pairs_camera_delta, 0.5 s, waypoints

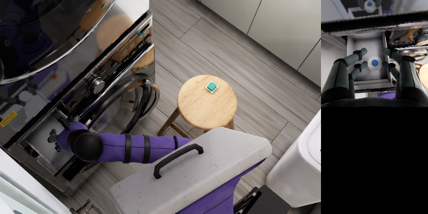R -305 76 1205, -48 -11 87, 70 -64 31, 32, tips 18 -24 147, 18 24 146, -18 25 147, -18 -25 146. Camera 2112, 4 -41 -91

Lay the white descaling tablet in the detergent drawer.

position x=-46 y=+14 z=+55 rotation rx=-1.8 ry=+0.0 rz=-3.9 thumb thumb_x=+0 thumb_y=-1 thumb_z=+0 index index_x=+0 index_y=+0 index_z=+1 middle middle_x=+0 middle_y=-11 middle_z=-2 ring ring_x=+0 ring_y=+9 ring_z=-3
